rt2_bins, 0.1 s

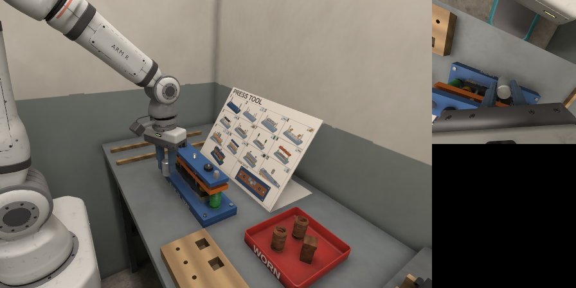R 392 46 120, 0 0 -100, -48 88 0, 27. Base. Camera 187 -529 490, 48 76 -44, 85 -52 4

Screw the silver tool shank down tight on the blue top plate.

0 132 129 138 128 128 140 255 128 128 128
